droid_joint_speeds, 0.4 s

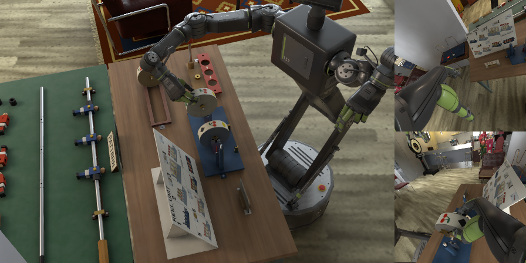R joints 89 35 -86 55 144 -92 -28, 501 -151 1102, -65 29 -70, 41 91 0, 31, tips 14 23 124, 24 69 126, 6 70 125, -11 42 56, -22 41 51. L joints 43 114 4 111 116 -90 20, 290 409 1307, 0 0 -100, -100 0 0, 96, tips 15 12 123, 24 -105 124, 6 -106 125, -10 -40 67, -21 -39 59. Torso joints 457. Base. Camera 1202 878 2392, -36 -52 -77, -79 61 -4

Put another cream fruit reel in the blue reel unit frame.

[-0.48, -0.08, 0.26, -0.05, -0.12, 0.04, -0.03, 0.83, 0.004, 0.001, 0.000, 0.000, 0.000, 0.000, 0.000, 0.000, 0.000, 0.000, 0.000, 0.000, 0.000, 0.000, 0.000, -0.01, 0.01, 0.01, -0.01, 0.01, 0.00, -0.01, 0.00, 0.000, 0.000, 0.000, 0.000, 0.000, 0.000, 0.000, 0.000, 0.000, 0.000, 0.000, 0.000, 0.000, 0.000, 0.000, -0.004, 0.000, 0.000, 0.000]
